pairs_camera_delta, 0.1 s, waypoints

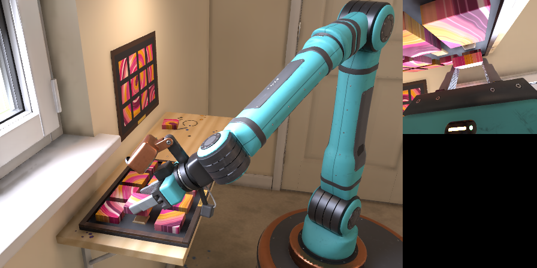R -133 146 802, -79 45 42, -23 42 -88, 54. Camera 1372, 0 -91 -42

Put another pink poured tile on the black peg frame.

position x=-1 y=+6 z=-6 rotation rx=-0.2 ry=-0.1 rz=+0.0 grip=-10
